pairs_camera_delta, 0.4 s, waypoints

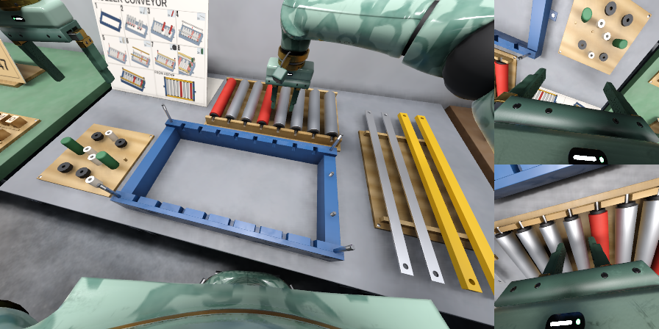R 107 -180 500, 1 54 84, -97 -19 13, 44. L -375 -203 373, 0 54 84, -100 -5 3, 110. Base. Head 3 57. Camera 401, 0 -54 -84

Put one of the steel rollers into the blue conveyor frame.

R: position x=+4 y=+1 z=+21 | base forward=+0 left=+0 turn_left=+0.0
